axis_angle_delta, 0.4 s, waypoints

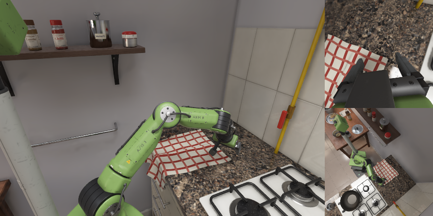R 517 -320 984, 56 -14 -81, -24 -97 0, 93. Camera -227 -310 1518, 82 37 -43, 40 -91 0

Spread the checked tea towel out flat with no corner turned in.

position: 0.2 0.1 -1.1; rotation: -0.13 -0.23 -0.96 5.8; gripper: 2.4
